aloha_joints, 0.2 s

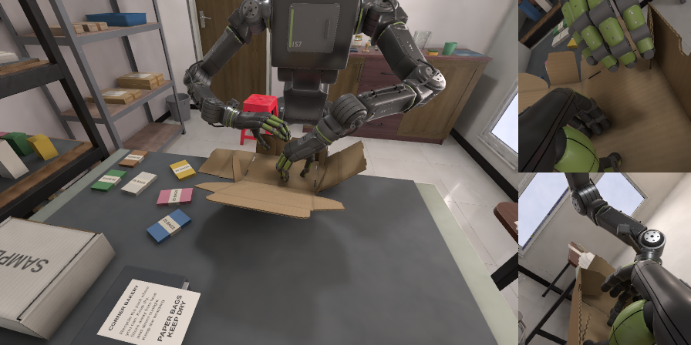R joints 26 44 -43 98 122 -50 -80, 412 -65 72, 7 64 -77, 6 76 64, 67, tips 15 7 124, 21 88 126, 4 89 125, -13 89 122, -28 91 108. L joints 59 23 -70 78 82 -59 -37, 506 5 26, 1 -1 -100, -16 99 -1, 31, tips 15 -24 124, 21 -71 125, 4 -70 125, -13 -73 122, -28 -75 109. Torso joints 380. Base. Camera 1048 18 437, -78 -17 -61, -21 98 -1
[1.028, 0.397, -1.220, 1.356, 1.431, -1.023, -0.646, 0.33, 0.015, -0.024, 0.124, 0.021, -0.071, 0.125, 0.004, -0.070, 0.125, -0.013, -0.073, 0.122, -0.028, -0.075, 0.109, 0.457, 0.760, -0.748, 1.707, 2.132, -0.868, -1.401, 0.69, 0.015, 0.007, 0.124, 0.021, 0.088, 0.126, 0.004, 0.089, 0.125, -0.013, 0.089, 0.122, -0.028, 0.091, 0.108, 0.380, 0.000, 0.000, 0.000]

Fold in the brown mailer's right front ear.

[1.011, 0.397, -1.224, 1.344, 1.430, -1.008, -0.663, 0.19, 0.016, -0.034, 0.122, 0.021, -0.066, 0.124, 0.004, -0.069, 0.125, -0.013, -0.073, 0.122, -0.028, -0.075, 0.109, 0.459, 0.759, -0.748, 1.705, 2.133, -0.869, -1.399, 0.70, 0.017, 0.007, 0.124, 0.021, 0.088, 0.126, 0.004, 0.089, 0.125, -0.013, 0.089, 0.122, -0.028, 0.090, 0.108, 0.380, 0.000, 0.000, 0.000]
